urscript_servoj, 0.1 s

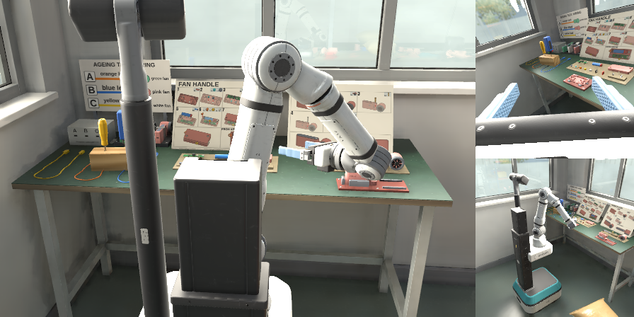R joints 63 6 133 67 103 46, 353 -139 249, 60 79 -8, 78 -61 -15, 110. Torso joints 358. Base. Camera -798 -99 682, 92 10 -37, 10 -99 -1
servoj([1.1037, 0.1100, 2.3152, 1.1679, 1.7963, 0.7993])
rq_move(0)
set_torso([0.358])
set_base([0.000, 0.000, 0.0000])

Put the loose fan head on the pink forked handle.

servoj([1.1055, 0.1097, 2.3157, 1.1670, 1.7979, 0.7984])
set_base([0.049, 0.001, 0.0394])
